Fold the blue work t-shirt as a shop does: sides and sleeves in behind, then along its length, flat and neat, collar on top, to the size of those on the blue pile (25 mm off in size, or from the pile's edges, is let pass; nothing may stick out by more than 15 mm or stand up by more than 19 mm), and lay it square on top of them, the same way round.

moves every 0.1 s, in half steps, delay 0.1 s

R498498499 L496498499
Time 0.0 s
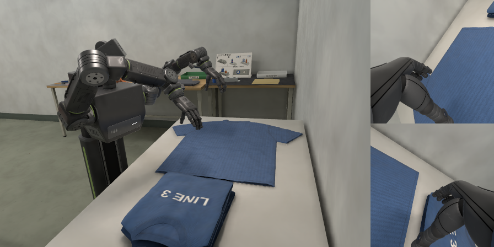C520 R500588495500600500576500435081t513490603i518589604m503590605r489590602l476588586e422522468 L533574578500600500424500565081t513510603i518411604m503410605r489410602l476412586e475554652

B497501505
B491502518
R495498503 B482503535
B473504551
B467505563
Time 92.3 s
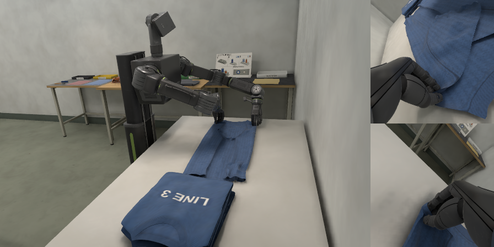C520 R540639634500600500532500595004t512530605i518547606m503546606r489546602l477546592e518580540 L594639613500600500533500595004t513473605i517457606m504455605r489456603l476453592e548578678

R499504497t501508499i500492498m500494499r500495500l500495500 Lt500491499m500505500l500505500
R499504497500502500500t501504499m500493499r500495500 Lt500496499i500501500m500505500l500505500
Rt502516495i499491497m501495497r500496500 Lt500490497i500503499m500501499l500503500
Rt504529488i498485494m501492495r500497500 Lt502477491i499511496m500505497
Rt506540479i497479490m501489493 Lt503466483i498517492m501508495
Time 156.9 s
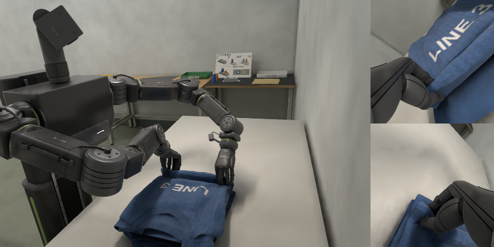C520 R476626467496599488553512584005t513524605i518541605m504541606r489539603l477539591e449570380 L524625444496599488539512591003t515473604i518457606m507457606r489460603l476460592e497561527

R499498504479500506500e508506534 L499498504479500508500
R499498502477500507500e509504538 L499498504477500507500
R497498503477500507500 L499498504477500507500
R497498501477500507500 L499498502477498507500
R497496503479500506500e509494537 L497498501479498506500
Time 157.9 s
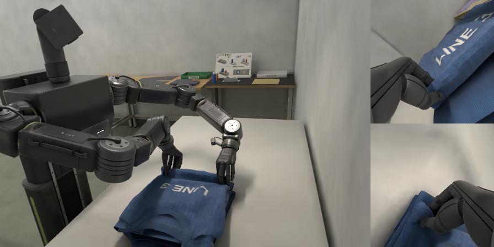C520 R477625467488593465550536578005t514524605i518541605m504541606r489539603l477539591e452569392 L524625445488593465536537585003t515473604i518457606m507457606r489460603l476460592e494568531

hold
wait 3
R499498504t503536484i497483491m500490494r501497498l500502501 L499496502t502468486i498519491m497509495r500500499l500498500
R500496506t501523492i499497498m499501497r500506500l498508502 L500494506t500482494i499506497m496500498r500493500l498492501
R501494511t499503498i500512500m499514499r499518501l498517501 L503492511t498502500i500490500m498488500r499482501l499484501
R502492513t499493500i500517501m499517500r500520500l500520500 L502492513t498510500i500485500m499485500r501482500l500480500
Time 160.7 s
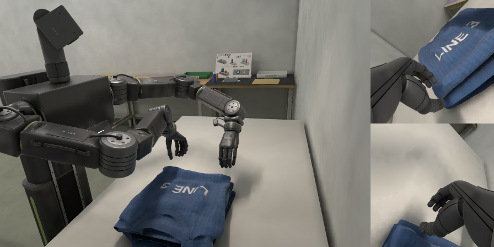C520 R482612480496599486553514584030t513518605i517561605m503561605r490561602l477563592e453567393 L529612457496599487539514591030t513482604i518440605m504439605r489439602l477437592e494556536

R497466497512500495500e502476480 L497464497512500495500
Re502484488
hold
hold
hold
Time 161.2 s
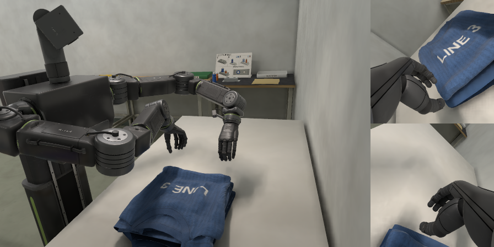C520 R482607480498600493553507585030t513518605i517561605m503561605r490561602l477563592e453564390 L529607457498600493539507592030t513482604i518440605m504439605r489439602l477437592e494554536

R497494491500502500500 L498496499
R496488480500504500500 L496492499
R495480465501508498500 L496486499502500501500
R493474451503510499500 L496482499
R490466438503514499500e489476442 L496478499
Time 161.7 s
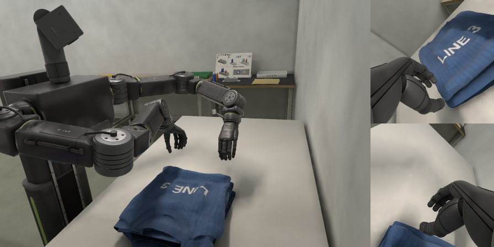C520 R482605476498600493556506583030t513518605i517561605m503561605r490561602l477563592e453562386 L529605457498600493539507592030t513482604i518440605m504439605r489439602l477437592e494553536

R490462427503516499500e487454431 L496476499503500499500
R488458414503520499500 L496472499
R484454405503522499500 L496470499503500499500
R479454395502524501500 L494466498503500499500
R476452385502524501500 L495464496504500499500
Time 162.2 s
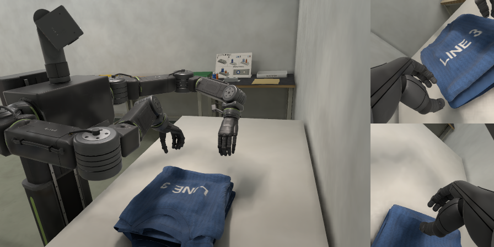C520 R480598462499600496565504576030t513518605i517560605m503561605r490561602l477563592e450556374 L529601457498600495539506592030t513482604i518440605m504439605r489439602l477437592e494552536

R472454378502526501500 L495462496
R469456374503526499500 L497462497504500499500
R465460373501526498500 L496462499e503482497
R463464373501526498500 L496462499504500499500
R461466374501526498500 L494464498
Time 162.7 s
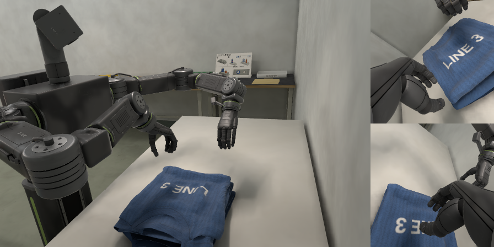C520 R475589439499600498577502564030t513518605i517560605m503561605r490561602l477563592e438551354 L529594457499600497539503592030t513482604i518440605m504439605r489439602l477437592e494550536

R459472378502526501500 L494466498503500499500
R459476386502522501500 L494468498503500499500
R460480395502520501500 L496470499503500499500
R465484407500518500500 L496474499503500499500
R468486418500516500500 L496478499503500499500
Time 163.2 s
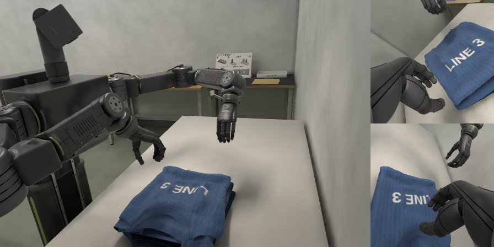C520 R467584416500600500586500551030t513518605i517560605m503561605r490561602l477563592e418549337 L528588457499600499539501592030t513482604i518440605m504439605r489439602l477437592e494547536

R473490435500512500500 L496482499
R478492451500510500500 L496486499
R485496470 L498490499
L498494499
hold
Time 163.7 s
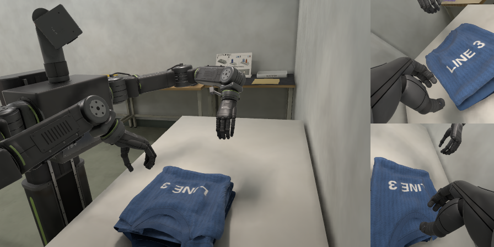C520 R463583405500600500590500544030t513518605i517560605m503561605r490561602l477563592e404548331 L528585457500600500539500592030t513482604i518440605m504439605r489439602l477437592e495546535

hold
hold
Lt504498501i500496501m500500501
Lt524487498i501483500m500491502r500496501
Lt540470488i503459491m499465501r499479501l497492499
Lt539454473i504451481m500448492r498461495l493479495
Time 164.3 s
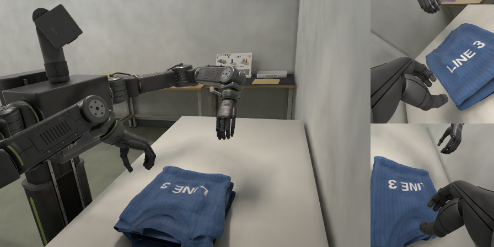C520 R463583405500600500590500544030t513518605i517560605m503561605r490561602l477563592e403548331 L528585457500600500539500592032t527476605i518429606m504433607r489436603l477437592e495546535

Lt517448464i504461478m500451484r497451484l491468487
Lt495458468i502482487m501470484r497462480l493470483
Lt489475481i501492493l496483488
Lt494491492i500496496m500492492r499492492l499494494
Lt496497498i500497497m500494494r500497496
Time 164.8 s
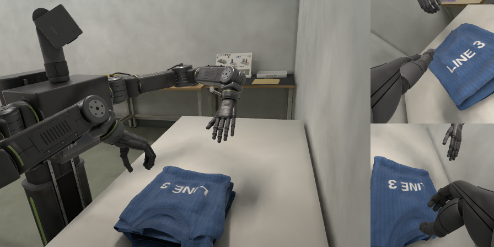C520 R463583405500600500590500544030t513518605i517560605m503561605r490561602l477563592e403548331 L528585457500600500539500592024t551415563i522380583m504375590r485380584l467400575e495546535

L493500502t496498500i500500499r500498498l500499499
L487502506498500499500i500500499l499497496
L477506512496500501500i500499499
L470510515493500502500
L462516519491498503500l499497496
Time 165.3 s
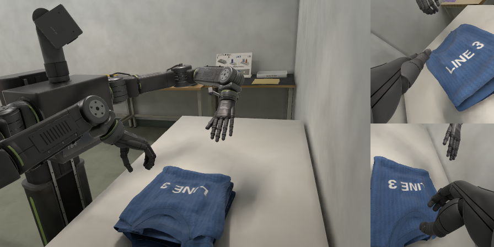C520 R463583405500600500590500544030t513518605i517560605m503561605r490561602l477563592e403548331 L526586458499600499539501592025t547413563i522380582m504371586r485378582l467400575e494546537

L457520524490498505500t501500500i500499499
L449526528488498505500i500499498
L443530532487498506500l500498497
L438536535486496506500t499500500
L434542535486496506500i500499499
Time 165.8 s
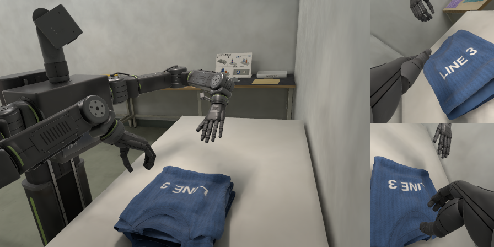C520 R463583405500600500590500544030t513518605i517560605m503561605r490561602l477563592e403548331 L518590462497600491537510592025t548413562i522380582m504371586r485378582l467399574e488548545

L431548537483496507500
L429552538483498507500
L428556540483498507500i500499498
L429560538483498507500
L431564539483498507500
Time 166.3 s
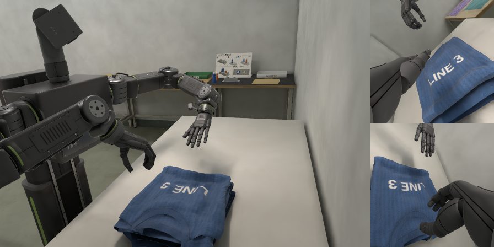C520 R463583405500600500590500544030t513518605i517560605m503561605r490561602l477563592e403548331 L503602470492597479535523591025t547413562i522380582m504371586r485378582l467399574e474551558

L433564537483496507500i500499499
L436564534486496506500
L442562532486496506500
L447558529488498505500i501499498
L452554526488498505500e478504510
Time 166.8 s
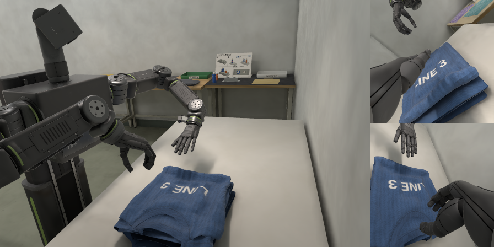C520 R463583405500600500590500544030t513518605i517560605m503561605r490561602l477563592e403548331 L491614477489594468531534589026t547413562i522379581m504371586r485378582l467398574e466550564

L457548522e483504507
L465540518493500502500i500499499e488506505
L475534513495500503500i500498498e496504501
L485530508i500499498l500500499e503506499
L492532504i500498498
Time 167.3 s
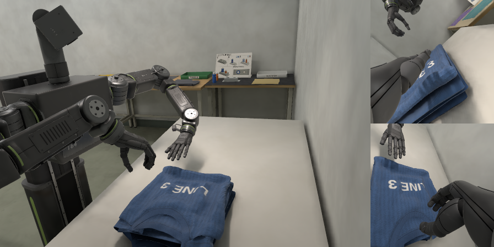C520 R463583405500600500590500544030t513518605i517560605m503561605r490561602l477563592e403549331 L485622480487592464530538587025t547413562i523379582m504371586r485378582l467398573e464550565

L496536501500500500500
L497542501i500499498l499498497
L498544499i500499498
L498544499
L498538499i500499499
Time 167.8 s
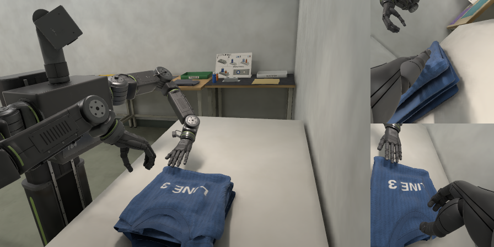C520 R463583405500600500590500544030t513518605i517560605m503561605r490561602l477563592e403549331 L485630480487592463530539587025t547413562i522380583m504371586r485378582l467399574e467553563

L497528501i500498498
Li500499498l500498497
Li500498498
hold
L498500499i500499498
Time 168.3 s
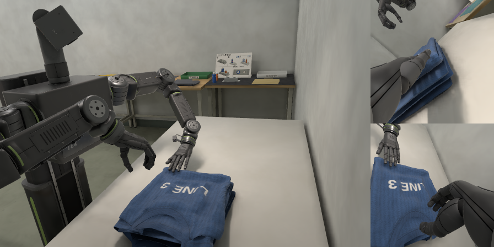C520 R463583405500600500590500544030t513518605i517560605m503561605r490561602l477563592e403549331 L485634480487592463530539587025t547413562i522379582m504371586r485378582l467399574e469554562

Li500499498
hold
Li500499499
L496500499i500498498
L498504499i500499498
L498506499i500498498
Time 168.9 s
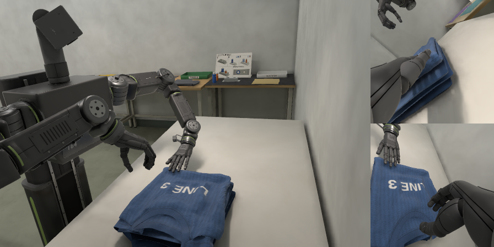C520 R463583405500600500590500544030t513518605i517560605m503561605r490561602l477563592e403549331 L485634480487592463530539587025t547413562i522380582m504371586r485378582l467399574e469554562

L497508501
L497508501i500499498
L497508501i500499498
L498508499
L498506499i500499499
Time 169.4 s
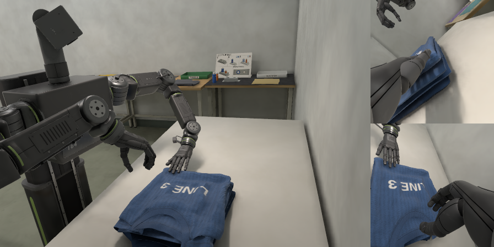C520 R463583405500600500590500544030t513518605i517560605m503561605r490561602l477563592e403549331 L485636481487592464530539587025t547413562i522380583m504371586r485378582l467398574e470555561

L498506499i500498498
L498506499
L497508501i501498498l500500499
L497508501
L499508502
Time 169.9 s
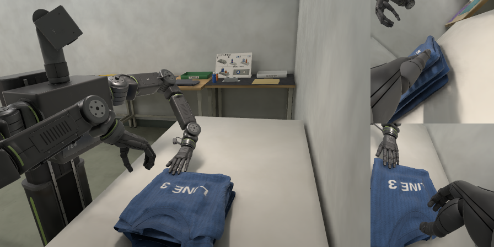C520 R463583405500600500590500544030t513518605i517560605m503561605r490561602l477563592e403549331 L485637480487592463530539587026t547413562i522379581m504371586r485378582l467398574e471555561

L500508500l499498497
L498508499
L498506499r500501501
L498506499
hold
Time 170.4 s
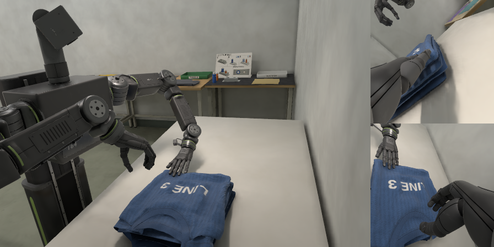C520 R463583405500600500590500544030t513518605i517560605m503561605r490561602l477563592e403549331 L485639481487592463530539587026t547413562i523379581m504371586r485378582l467399574e471556560

hold
L498502499
L497504501
hold
L497504501
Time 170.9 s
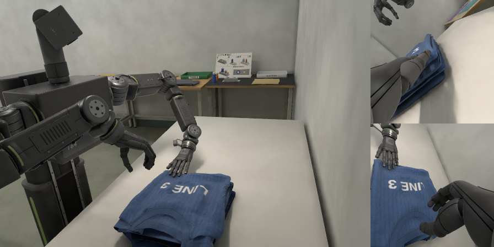C520 R463583405500600500590500544030t513518605i517560605m503561605r490561602l477563592e403549331 L485640481487592463530539587026t547413562i523379581m504371586r485378582l467398574e472556560

L498504499
L498504499r499501500l500498497
Li500499499l500498496
Ll500498496
Li500500498l500499498
Li500500499r500501502l500500499
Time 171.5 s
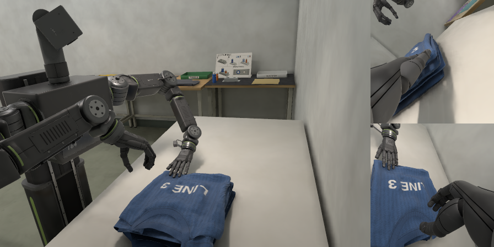C520 R463583405500600500590500544030t513518605i517560605m503561605r490561602l477563592e403549331 L485640481487592463530539587026t547413562i523378580m504371585r485379581l467398573e472557559

Lm500501500
Ll500500499
Li500499498l499498496
Ll499497495
L498498499i500499497l499497495
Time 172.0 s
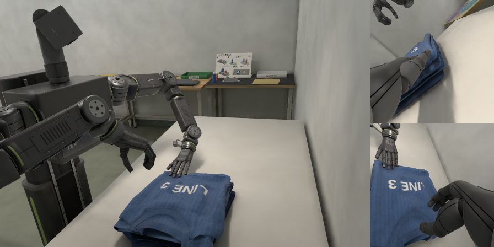C520 R463583405500600500590500544030t513518605i517560605m503561605r490561602l477563592e403549331 L485640481487592463530539587025t547413562i522380582m504371585r485379582l467398574e472557559

L498490499i500499497l499498497
L498480499i500499497r501500501l500501500
L498466499i500498496
L498454499
L498446499i500499498r500500499l500497497
